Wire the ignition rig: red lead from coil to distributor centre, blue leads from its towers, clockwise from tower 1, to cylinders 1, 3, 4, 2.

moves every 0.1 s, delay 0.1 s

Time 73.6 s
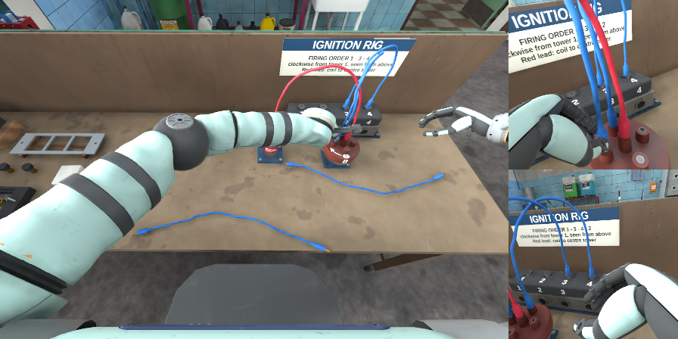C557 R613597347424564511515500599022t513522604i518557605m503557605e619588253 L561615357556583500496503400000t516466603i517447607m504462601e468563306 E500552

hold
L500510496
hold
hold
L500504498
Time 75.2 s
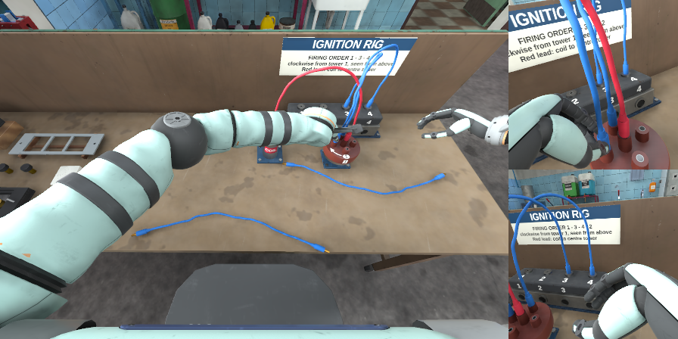C557 R609599344426566512516500599026t513520604i518559605m503559605e619590248 L560615355556583499496502400003t513469604i517446607m504460602e467562305 E500552

R470518475499501494500 L497499498t500500499i499498500m500499499
R464521471499501493500e490518469 L490495499t500501500i499498500m500498500
R462522470498501492500e488517469 L481490498t500505500i500496499m500492501
R460521470497502489500e490513471 L471485495t500508501i501496499m500487503
R458519470496502487500e491510475 L463482491t500507501i502499499m500487503
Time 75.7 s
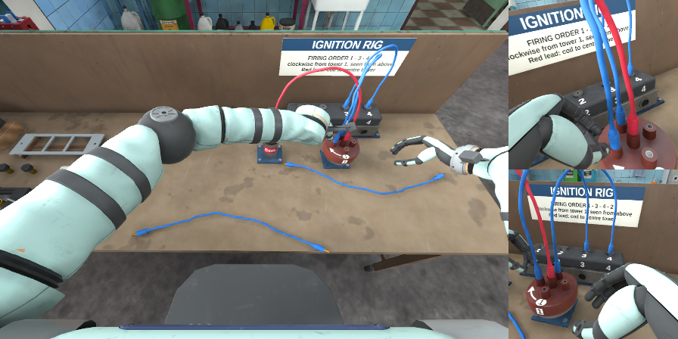C557 R590612329438577512519501598027t513520604i518559605m503560605e613599230 L553612355556583500496502400012t513473603i516442606m504454602e457560309 E500552

R458515475496502485500e491508485 L459482483t500505501m500491503
R459512481496503483500e492508496 L457485476500500501500m499495502
R461511485496503482500e491510507 L456493473499499504500i500501499e458491503
R465509489496503483500 L459500474499499505500e464496500
R479504494498502490500 L475501484i500501500m500499500e476520494
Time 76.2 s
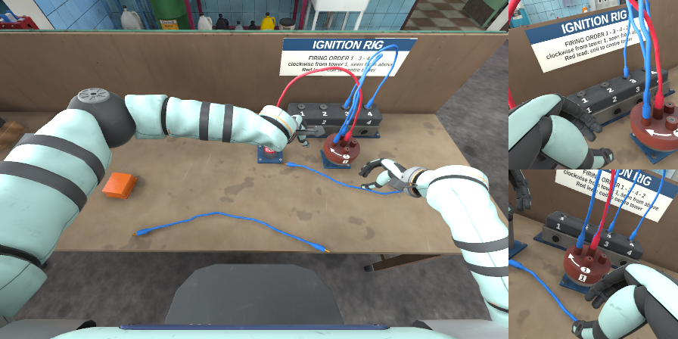C557 R570620319466593508526501597027t513520604i518559605m503560605e608605229 L530607343553585501497502400021t513478604i517443605m503444605e433557313 E500552

R493500498 L492500494e490545488
L499499498500500501500e499556483
L500499499500500501500e506558478
Le513556473
Le519553469
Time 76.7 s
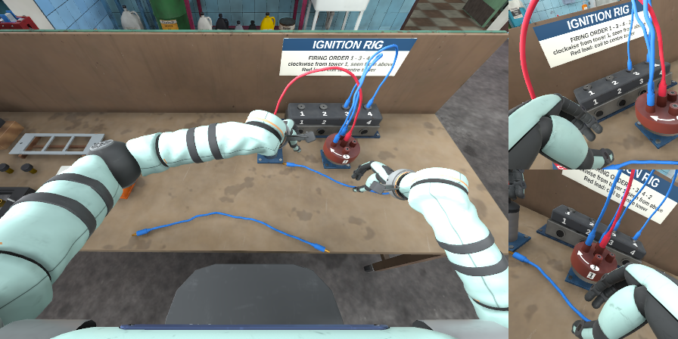C557 R569621319468594508526500597027t513520604i518559605m503560605e608605230 L528607342551586499497501400022t513478604i518443606m503443605e433585302 E500552

Le525549466
L499499499e531544463
Le537537461
R492501497499501496500 L491501494501499501500t500503500i500497500m500497500e523526468
R477506492497502489500 L473504484501498504500e487514484
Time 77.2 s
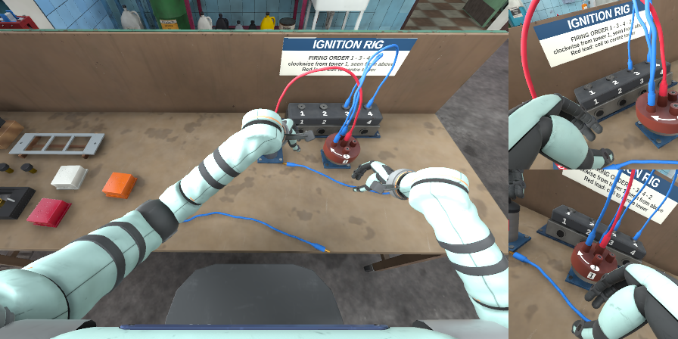C557 R567621318470595508527501596027t513520604i518559605m503560605e607606231 L526607341551586500497501400023t513478604i518443606m503443605e447606283 E500552

R467508488497503484500 L458506478500498506500e468510489
R466508486497504482500 L453506476499498507500e469512484
R471508484496504482500 L453507475499498508500e473513481
R477507481496504482500 L454508477499497509500e474512480
R482507479496504481500 L455508479499497510500e475509479
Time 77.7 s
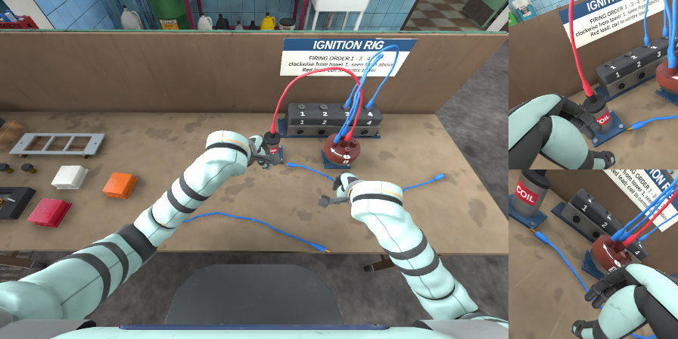C557 R553627310503600502533497594027t513520604i518559605m503560605e591617239 L502612329539592502502501400028t513481604i518441606m503441605e431613274 E500552

R485506476495504481500 L454508481499497511500e475507479
R486506473495503482500 L453509482499497512500e475505480
R486506470496503482500e463511479 L452510484499496512500e475504480
R487507469496504482500 L452510485499496512500e474502480
R487507469496504482500 L453510485499496513500e473499479
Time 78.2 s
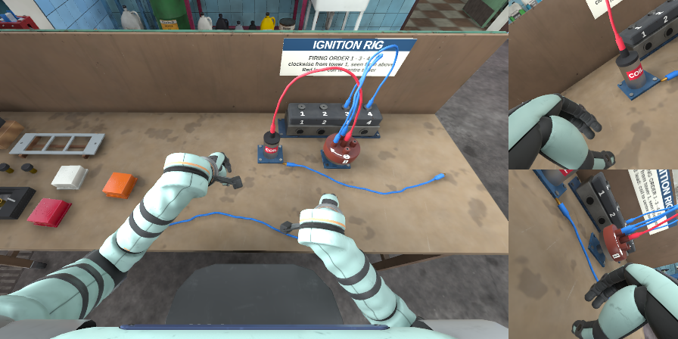C557 R546630295537593493538492592027t513520604i518559605m503560605e570623231 L475618321518598502509501400028t513481604i518441606m503440605e417616262 E500552

R487507470495504482500e470501475 L453510486499496513500e471496479
R488507473496504483500e470500475 L453511488499496513500e469493479
R490506479497503486500e477499481 L453511488499496514500e470492479
R493504487497502489500e484499489 L454511487498495515500e472491478
R496502494498501493500e489499495 L458511485498495516500
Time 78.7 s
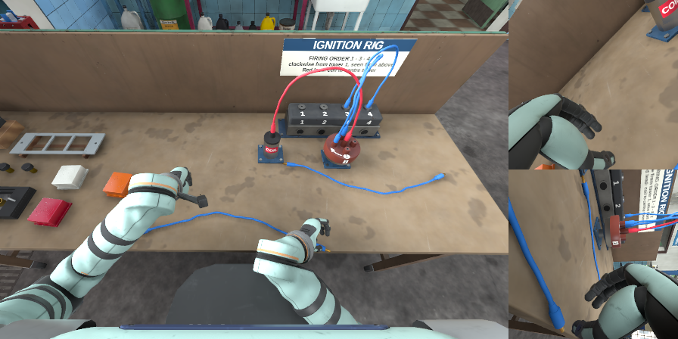C557 R541634283561577484540486590027t513520604i518559605m503560605e557623221 L448625314493600501516502401028t513481604i518441606m503440605e400612250 E500552

Re495500498 L465510484499495517500
R501500499 L472509483499494518500
L479508481499494518500
L483508480499494518500
L484508479498494518500
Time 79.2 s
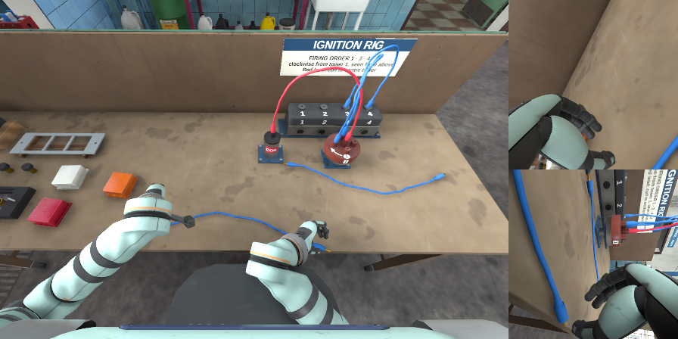C557 R541634282563576484540486590027t513520604i518559605m503560605e556623220 L431630304461592497525507404028t513481604i518441606m503440605e397612240 E500552

L484507479498495517500
L485507479499495516500
L487507481499495514500e506503480
L490505486499496511500e507503483
L495502492500498507500e504502490
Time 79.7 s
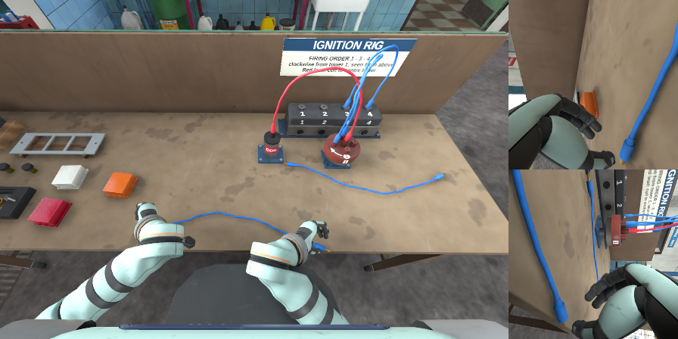C557 R541634283563576484540486590027t513520604i518559605m503560605e556623220 L422634294438578490531513406028t513481604i518441606m503440605e400614230 E500552

L499500496
L500498499500500501500
L500498500
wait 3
R502499499 L502499500
L502500501
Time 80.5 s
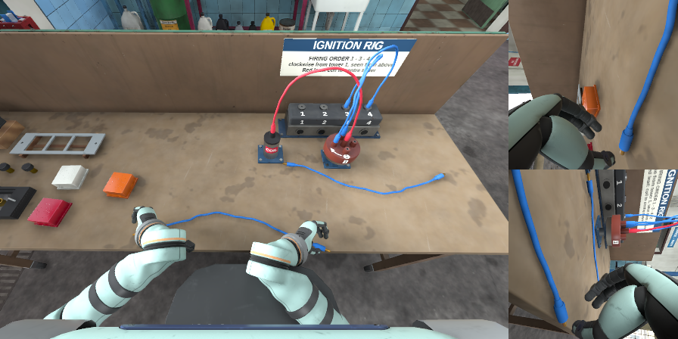C557 R541634283563576484540486590027t513520604i518559605m503560605e556623220 L421634293436576490531514406028t513481604i518441606m503440605e400614229 E500552

R502499500
hold
hold
R500505499 L500504499
R500511499 L500510499
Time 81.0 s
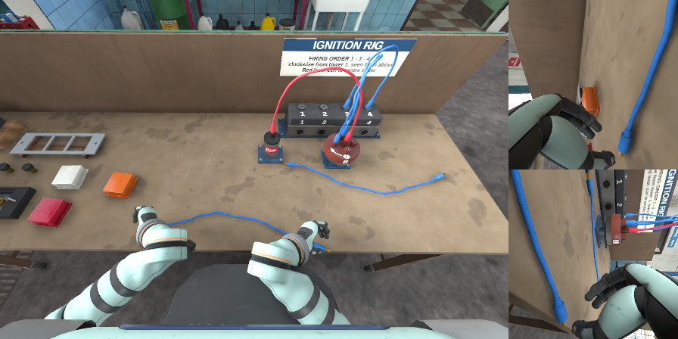C557 R541635283563576484540486590027t513520604i518559605m503560605e557623220 L422635293436576490531514406028t513481604i518441606m503440605e400614229 E500552

R501513500 L501512499e501501497
R501513500 L501512500500499500500
R501512499 L501511500
R501510499 L501509499
R500505500 L500505499
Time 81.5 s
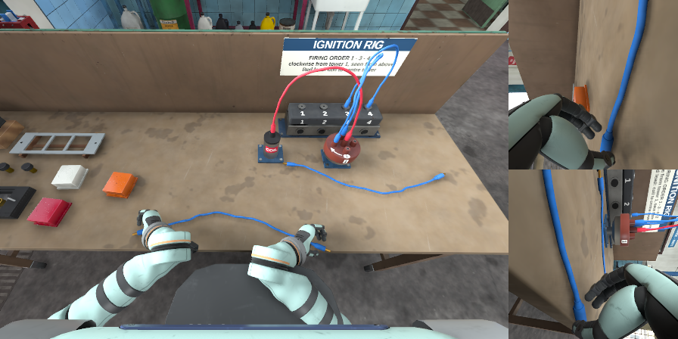C557 R541642282563576484540486590027t513520604i518559605m503560605e559623219 L422642293436576489532514406028t513481604i518441606m503440605e400614228 E500552

hold
hold
Rt500502500i501498500m500498500 Lt502498501i500504500m500503500
Rt500504500i501496500m500496500 Lt502496501i500506500m500505500
Lt502495500i500506500m500505500
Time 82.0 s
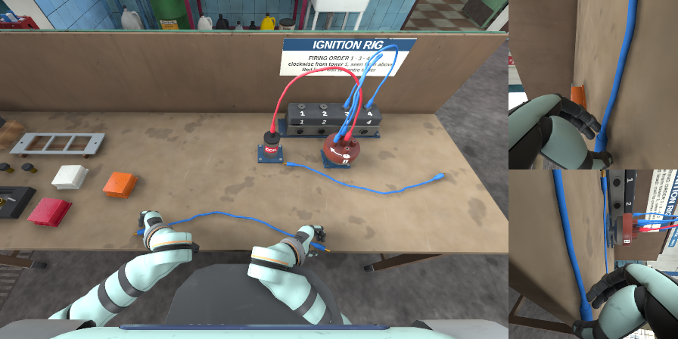C557 R541643283563576484540486590024t513521604i517559605m503558605e559623220 L422643293436576489532514406023t510478605i518443606m503443605e400614229 E500552

Rt500504500i500496500m500496500 Lt503494500i500506500m500505500
Rt500503500i500495500m500496500 Lt503494500i500507500m500505500
Rt500503500m500496500 Lt502495500i500508499m500505500
Rt500503500i501494499m500496500 Lt502495500i500509499m500505500
Rt500504500i501493499m500496500 Li500510499m500505500
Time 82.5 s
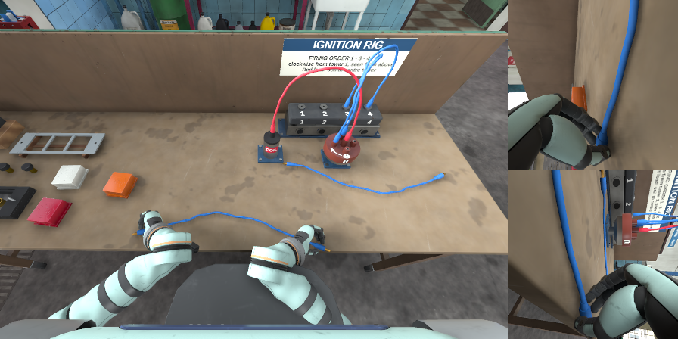C557 R541643283563576484540485590016t513525604i517557606m503552605e559623220 L422642293436576490532515406010t512472605i517448607m503450606e400614229 E500552

Rt500504500i501493499m500496500 Lt501498500i500505499m500501500
Rt500504500m500496500 Lt501492498i500508497m500502499
Rt500499500i500493499m500501500 L500501499t502486495i500511495m500503498
Ri500493500m500501500 Lt503482493i500514494m501505497
Ri500493500
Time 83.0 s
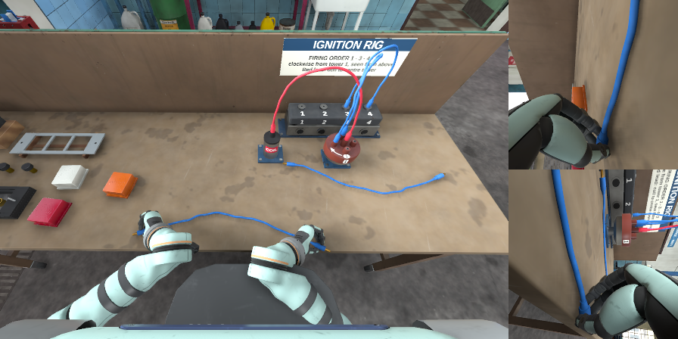C557 R541643283563576484540485590013t513527605i517554606m503550605e559623220 L422642294435576490532515406007t512470604i517449606m503451605e400614229 E500552

Ri501491499 Li500516495m501507498
Ri501489499 Lt502484494m500507497
Ri501488498
Rt500505499i500491497m500498499
Rt501512497i499487495m500495498
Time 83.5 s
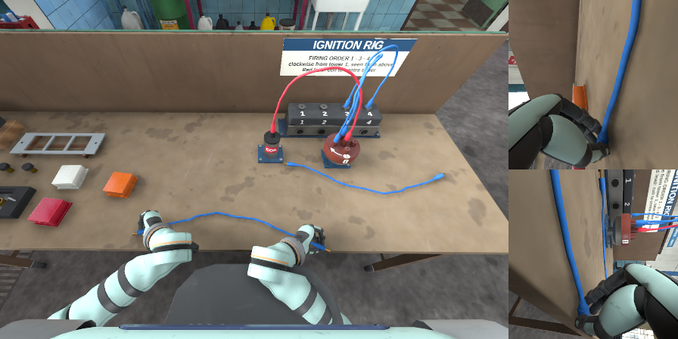C557 R541642283563576484540485590011t513527604i518551607m503550605e559623220 L421642294435576490532515407007t512470604i519450607m503451606e400614229 E500552

Rt502517495i499484494m500494498
Rt502516494
R501500499i500484494m501495498 L502500499
R499492499500499504500 L503492500500501496500
R498483501501499507500t502514495 L506483502501500493500
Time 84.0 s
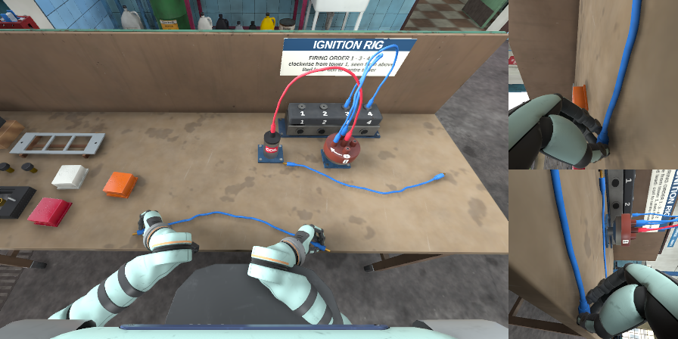C557 R541641283562577485540486591007t512529604i519549607m504548605e559623219 L422641293437577491532515406007t512471604i520451607m503452605e400614228 E500552

R499474507502498511500t502513496i498487495 L511474507503500490500t503485495i497512495m500505498
R501471514502497514500t502511496i498489495m500496498 L516471512505500487500t503488496i497511496
R506475522503496516500t502513496i498488495m500495498 L520474517506499484500e517508513
R510481529504496517500t503515495i498487495 L523480521506499483500t503485495i499512495
R511484532504496518500t503517494 L525484522506500484500t503483494i499513495
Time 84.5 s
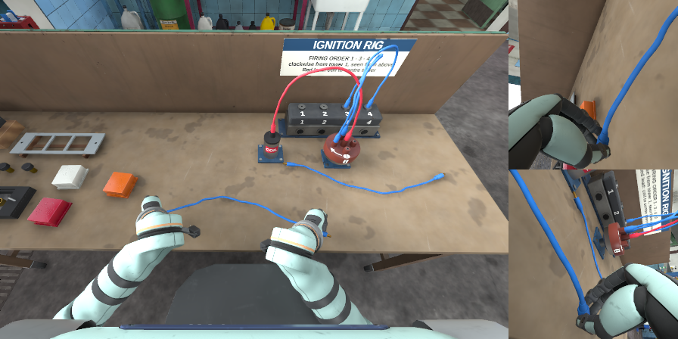C557 R542629293539592492538492592007t512528604i518548606m504548605e560624225 L432629302460592497537513408007t512471605i518451606m503452605e409618233 E500552

R511485533504496518500i499487495 L526485521507500483500t503481493i499514494
R511485532504496518500 L525485519507499483500m501505498
R511485530505497517500e510500521 L524486517507499483500t502482494e515504515
R511485528505497517500e515499521 L525486516507500483500e511502515
R511486525504496518500e523497520 L525485516507500483500e511502513
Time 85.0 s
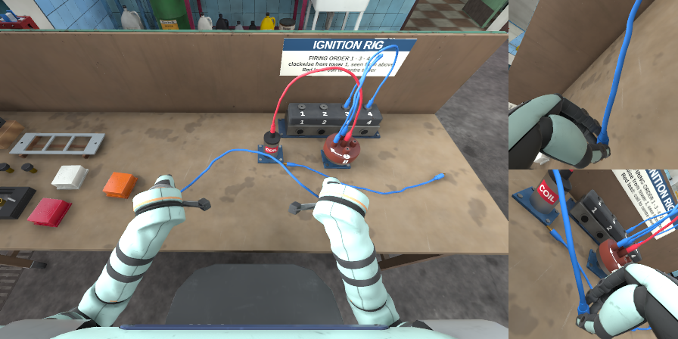C557 R547622310506600500533498594007t512528604i519549606m504548605e564624237 L447622313491599509542512410007t512471605i518451606m504452605e419621241 E500552

R511486522504496518500e534494518 L525485515507500483500e511501512
R512486518505496518500e533493512 L524486514506500483500e509501511
R511486511504496517500e523495502 L523487512506500484500e507500509
R509487506504497515500e515497497 L521488510506499485500e505500507
R506490503503498512500 L516490508505499488500
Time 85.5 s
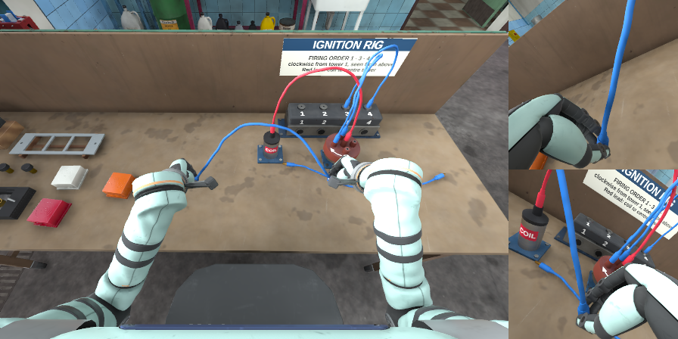C557 R551615320473596507526500596007t512528604i519549606m504548605e577621242 L461615321522596520546508411007t512471605i518451606m504452606e424622247 E500552

R505493501502498509500 L511493506503500492500
L506496503502500495500
R500498500
Rt503517494m500495497 L499499499
hold
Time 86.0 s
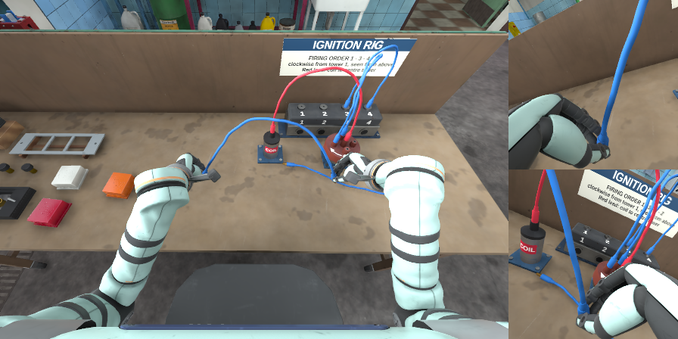C557 R552613320465593508525501597007t512528604i519549606m504548605e579621241 L464613323530593523547507412007t512471605i518451606m504452606e425622248 E500552

Lt504482493i499513495
hold
hold
R499499499 L499499498
hold
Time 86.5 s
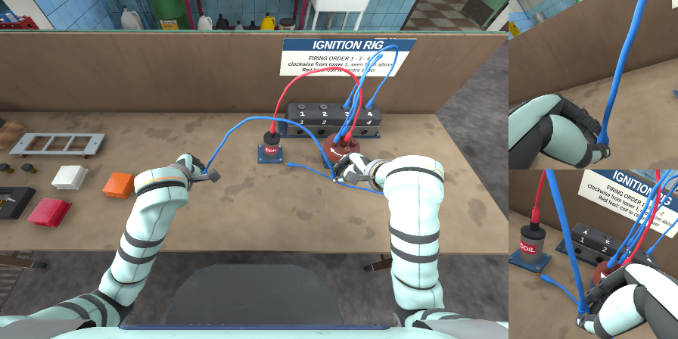C557 R552613320465593508525501597007t513528604i519549606m504548604e579621241 L464613323530593523547507412007t512471605i518451606m504452606e425622248 E500552

hold
hold
B501497500
B502487500
B504473500
B506461500
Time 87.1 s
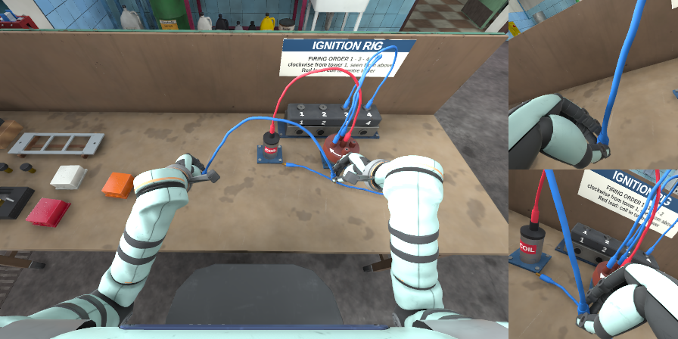C557 R553613320466594508525501597007t513528604i519549606m504548604e584621241 L465614323531592523547506412007t512471605i518451606m504452606e429622248 E500552

B508451499
R505500499500500501500 B509444499
R501499499 B510441500
Rt504517494i498488495m500494497 B509443500
B508447499
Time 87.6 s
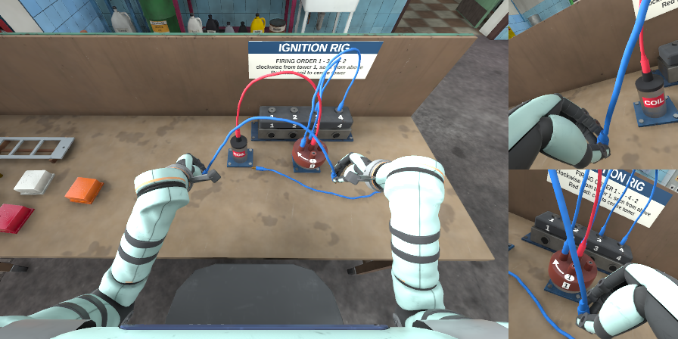C557 R552613320465593508525501597007t513528604i519549606m504548604e581621241 L464613322530593523547507412007t512471605i518451606m504452606e427622248 E500552

B507455499
B506466500
B504479500
hold
hold
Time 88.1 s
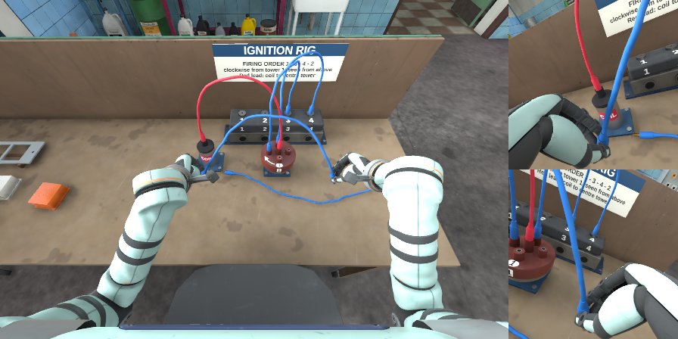C557 R551613320465593508525501597007t515528604i517549606m504547604e576621241 L463613322529593523547507412007t512471605i518451606m504452606e422622247 E500552

hold
hold
Rt501517494
hold
Lt505482493m500506497
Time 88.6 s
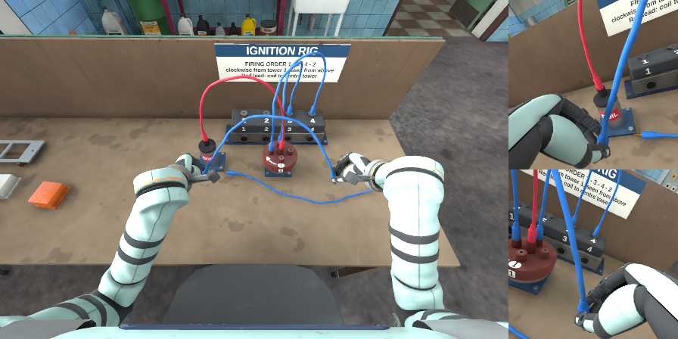C557 R552613320465593508525501597007t515528604i517549606m504547604e579621241 L464613323530593523547507412007t512471605i518451606m504452606e425622248 E500552

hold
hold
Rt500517494i500487496
hold
hold
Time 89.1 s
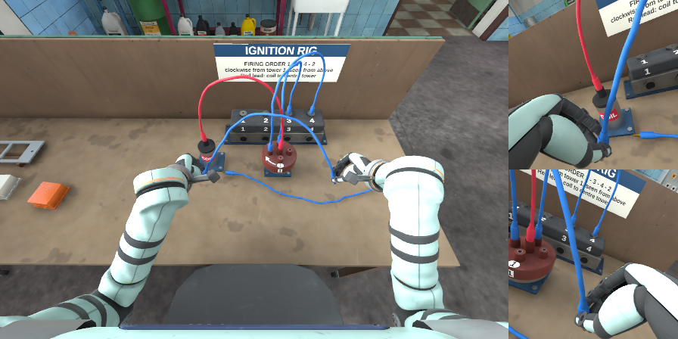C557 R552613320465593508525501597007t514529604i518549606m504547604e579621241 L464613322530593523547507412007t514471605i518451606m504453605e425622248 E500552

hold
hold
Lt502482494
hold
R501497500500500502500 L503497502501500498500
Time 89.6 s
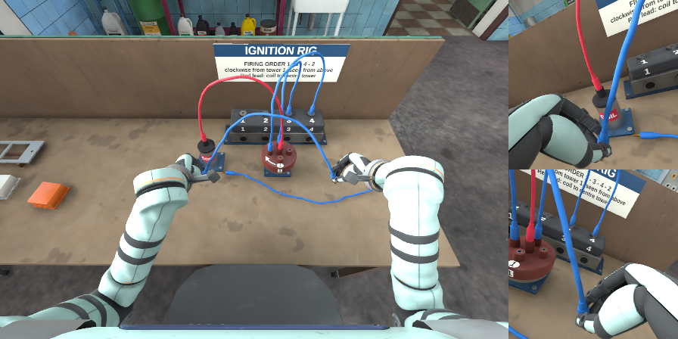C557 R552613320465593508525501597007t513529604i519549607m504548604e579621241 L464613322530593523547507412007t514471605i518451606m504453605e425622247 E500552

R502496502501499504500 L509496508502500496500
R503494505502498508500 L518494517503500492500
R505492508503497512500 L526492525504500488500e503495523
R507491510504497515500 L531490530505500486500e497491530
R508490511504497516500 L533490532506499485500e500490530
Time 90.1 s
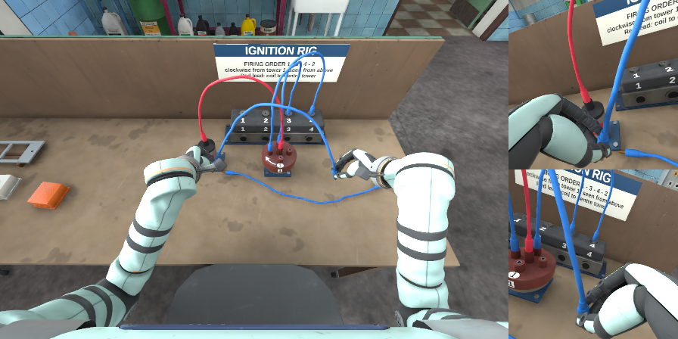C557 R554611323451587509521501598007t513529604i519549607m504548604e581620241 L474611332543586527548504412007t513471605i518451606m504453605e426619258 E500552

R507489511503497515500 L533490535506499485500e507491528
R507488511503497514500 L532490537506500486500e506488531
R507487512503498512500 L529490541505500488500t502481493m500505498e501483536
R506487513503499508500 L524491544504500491500e504480537
R505487513502499505500 L520491547503500494500e509479535
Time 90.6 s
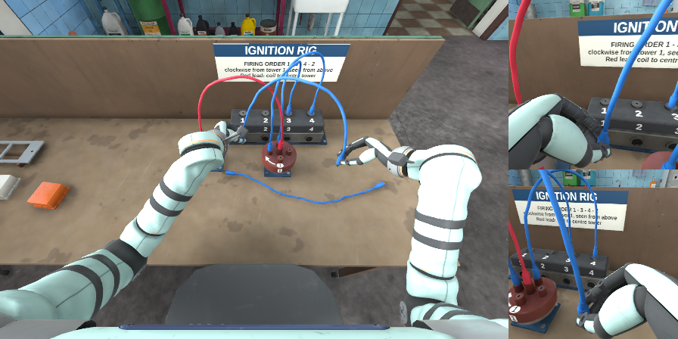C557 R557604330430571511516501599007t513529604i519549607m504548604e583619245 L492606353561571535549500413007t513471605i518451606m504452605e429612276 E500552

R505488512 L516492548e513477535
R506488511500500501500 L513494546e509473535
R505488510 L512495543e505469534
R504490508 L511498537e508472528
R502492506 L511503530e511477521
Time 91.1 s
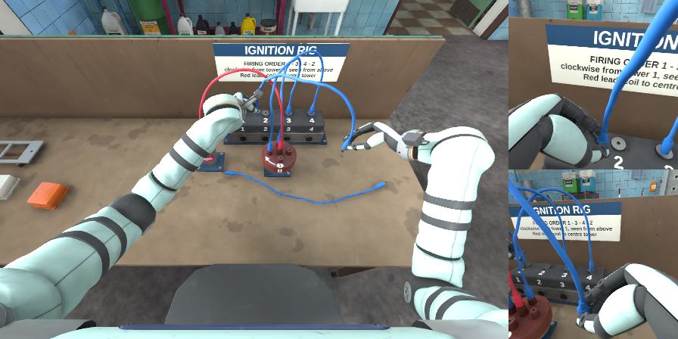C557 R560598337427568511515500599007t513529604i519549607m504548604e587615252 L501603379564568536549500413007t512471605i518451606m504452606e435597293 E500552

R501494503 L512507522e510480517
L512510513e509485511
L508509506e508492505
L503503501500500499500e504497502
hold
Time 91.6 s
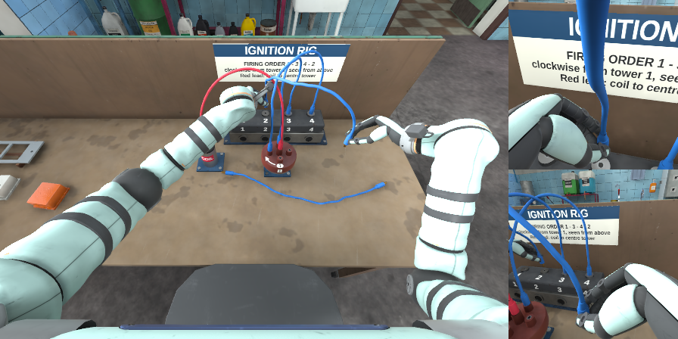C557 R561597339427568511515500599007t513528604i519549607m504548604e587615254 L507608388564568536549500413007t512471605i519451606m504452606e439591298 E500552

hold
hold
hold
L499500499498499502500
L499501500496497504500
L500502500495497504500
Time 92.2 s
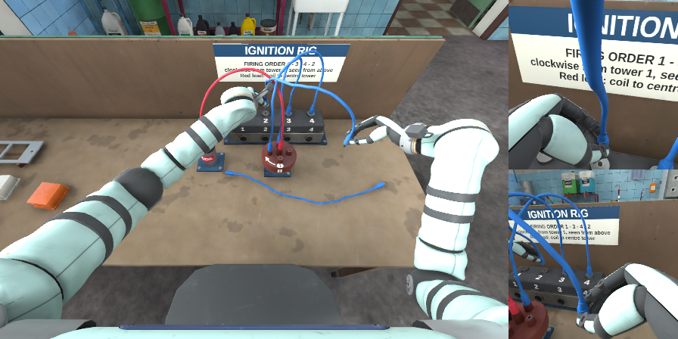C557 R561597339427568511515500599007t513528604i519549607m504548604e588615254 L507609388562570535550499414007t512471605i519451606m504452606e441590299 E500552

L500502499495498503500
L499502499496498502500
L499503499498499501500
L499503499
L499503498
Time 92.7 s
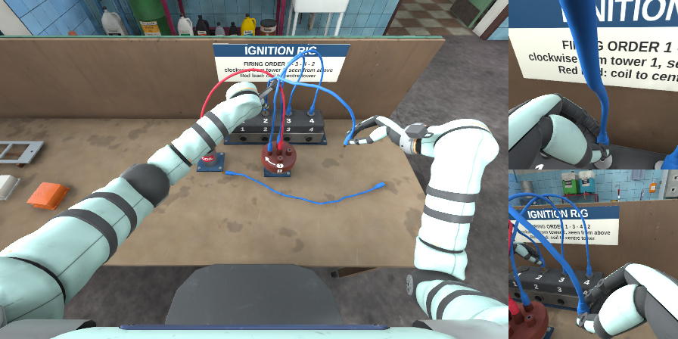C557 R561597339427568511515500599007t513528604i519549607m504548604e587615254 L507612388558574533553496415007t512471605i519451606m504452606e443589299 E500552

hold
L499500499
hold
hold
L500502499t505478491i498515494m500507496
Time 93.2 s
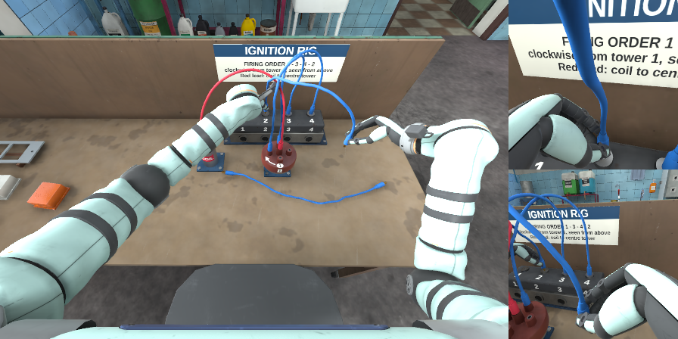C557 R561597339427568511515500599007t513528604i519549607m504548604e587615254 L507612388558574533553496415007t512471605i519451606m504452606e443589299 E500552

L500505499t506471486i498520491m500509495
L500507499t505470485
L500508499m501510495
L501507499
L501509498
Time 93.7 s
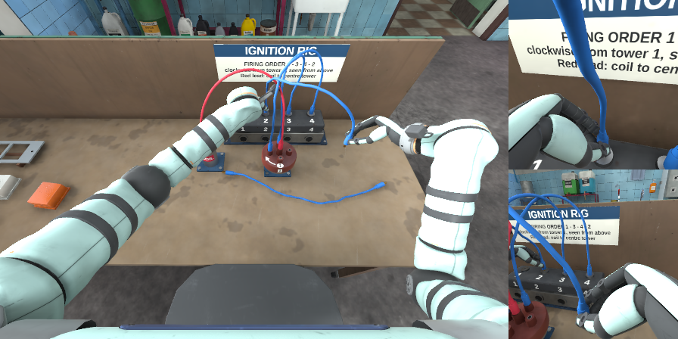C557 R561597339427568511515500599007t513528604i519549607m504548604e588615254 L507614388558574533553496415006t514470604i517450606m504452605e444590299 E500552

L501511498
L502512499t502472487i500522490m499510496
L502511499
hold
hold
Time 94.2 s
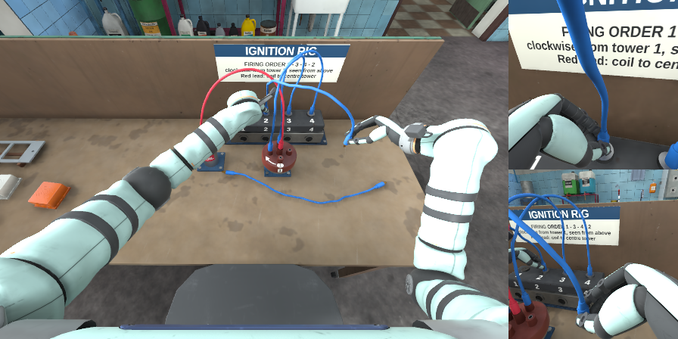C557 R561597339427568511515500599007t513528604i519549607m504548604e588615255 L507616389559574534553497415006t514470604i517450606m503452605e444590299 E500552

hold
L501505499
L501502499
L500499499
L500496499
hold
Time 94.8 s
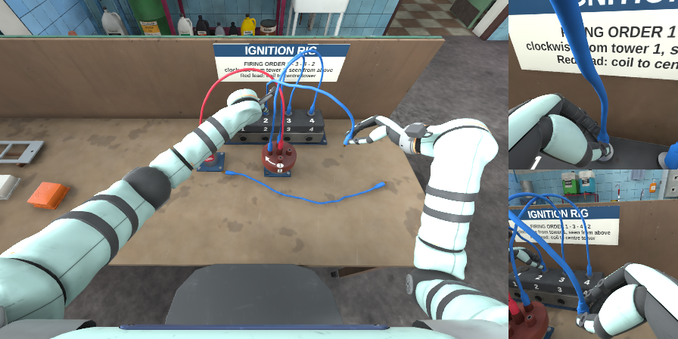C557 R561597339427568511515500599007t513528604i519549607m504548604e588615254 L507615388558574533553496415006t513470605i517450606m502453606e444590298 E500552

L500497499
hold
hold
L500498499t503478491i500517493m501507496
Rt502518493i498488495 L500499499t501492498i500506498m501502499
Lt500501500i500499500m500499500
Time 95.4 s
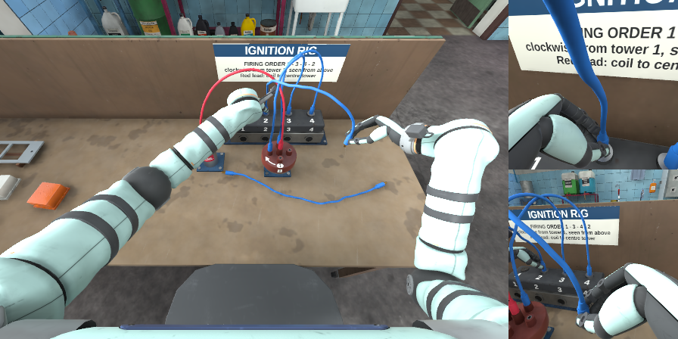C557 R561597339427568511515500599007t513529604i518549607m504548604e588615254 L507615388558574533553496415007t512471605i517450606m502453605e444590298 E500552

R498499499 L498498498t500501500i500499500m500498500
R492500502 L493496494t500502500i500498500m500498500
R483501504500501500500 L486493489t500502500i500498500m500497500e483506497
R472501506500501499500 L480489480501502499500t500505500i500495499m500494500
R465503509500501498500t501515495i500488496e476505511 L477487471501504499500t501506500i500495499m500493500
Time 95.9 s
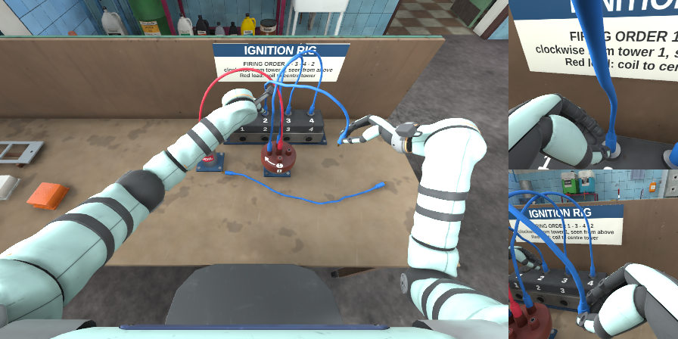C557 R554598340428568511516500599007t513529604i517549606m503548604e583616256 L502612383559574533552496415014t512474605i517446606m502449606e436593296 E500552

R463504509500502499500t500512496i500490497 L480487463501506498500i501496499
R465506508500502499500t501513495 L484489457501508498500t501502500i501499500m501497500
R470507507t501513496m500495498 L488490453502510498500
R473508506t501514495m500495497e493501503 L490490452502510497500e468512476
R475511505t501513496e501500500 L487490453502510497500e465508477
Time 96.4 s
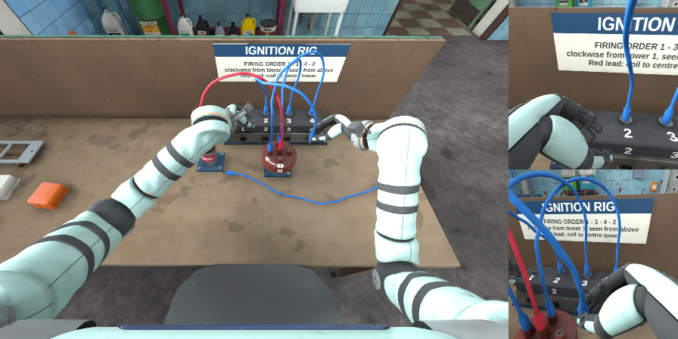C557 R536602346429569513518500598007t513528604i518549607m503548604e573618259 L494607360566571526539497408022t513478605i518443606m503443606e420603284 E500552

R477513504t501514495i499490496e504499500 L483489454502511497500
R480512502t501515494i499489496m501494497e500500499 L478487457501511497500
R485510501t501514495i499490496 L474486460501511497500
R492505501t501513496i499491497m500495498 L472486465501510497500
R497500500 L474487469501509497500
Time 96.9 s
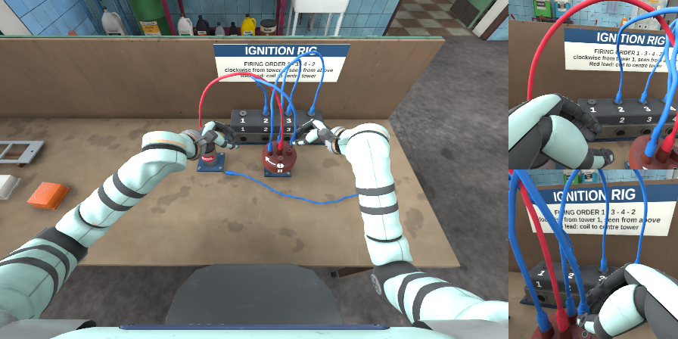C557 R527609348429569513518500598007t512528604i518549606m504548604e573618259 L482600337573566515521499402022t513478605i518443606m503443606e398602270 E500552

L480489476501507498500
L487492484501505499500
L494496491
L498498497
R501499499500501499500 L500498499500501500500
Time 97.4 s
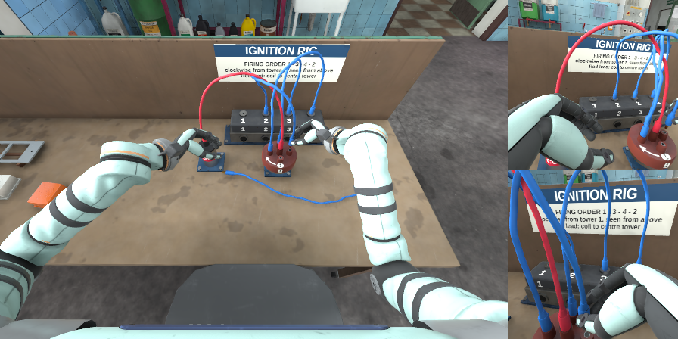C557 R527609348429569513518500598007t512528604i517549606m503548604e572618259 L475597330576564510513500401022t513478605i518443606m503443606e388598263 E500552

hold
L500499499
hold
hold
R501498499 L501498500
hold
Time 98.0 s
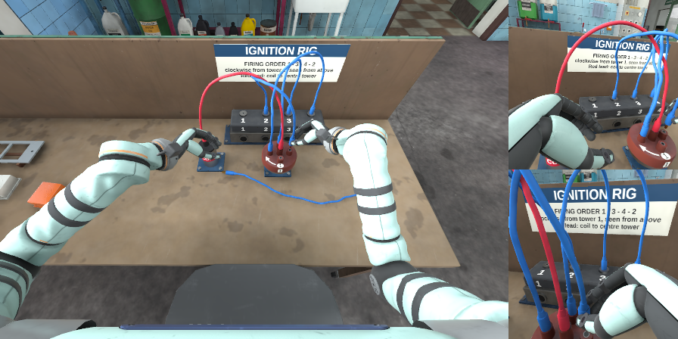C557 R527609348430570513519500598007t512528604i517549606m503548604e572618259 L475597330576564510513500401022t513478605i518443606m503443606e388598263 E500552

R501498499
hold
hold
R500503499
R500506499
R500506499501499500500
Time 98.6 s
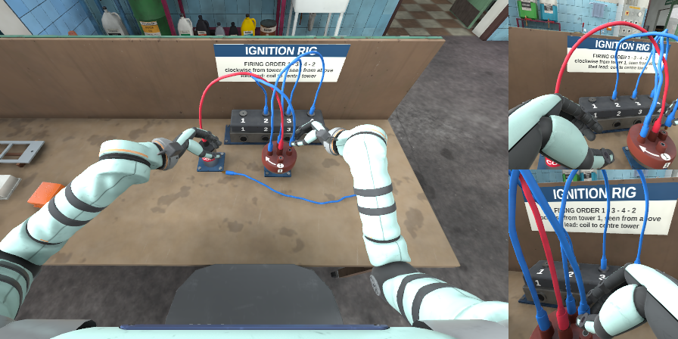C557 R527610348430570513519500598007t512528604i517549606m503548604e572619258 L475597330576564510513500401022t513478605i518443606m503443606e388598263 E500552

R500505499
R501504499500500500500
R501504499
hold
Rt501514495i500490496
